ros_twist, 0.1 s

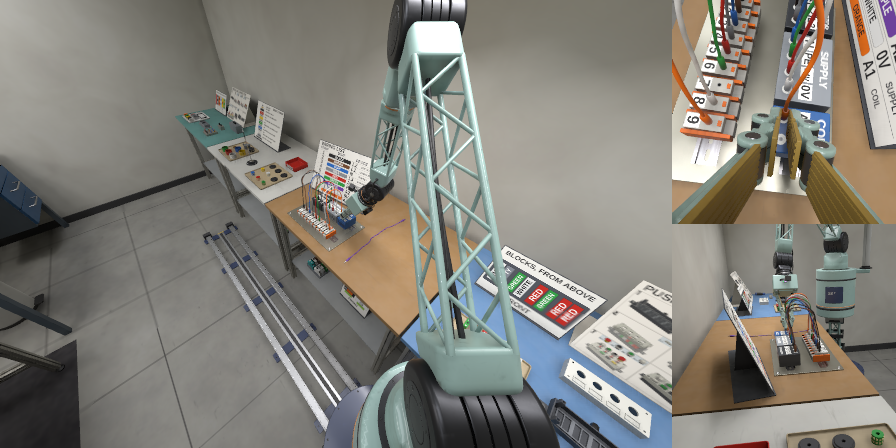R 846 -154 97, 54 18 -82, 36 -93 3, 8. Base. Head -20 44. Camera 56 182 861, 68 -25 -70, -34 -94 0

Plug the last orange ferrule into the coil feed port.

twist: {linear: {x: 0.001, y: -0.002, z: -0.020}, angular: {x: 0.00, y: 0.00, z: 0.00}}
gripper: {position: 0.000}
cmd_vel: {linear: {x: 0.000, y: 0.000}, angular: {z: 0.00}}
head: {pan: 0.00, tilt: 0.00}
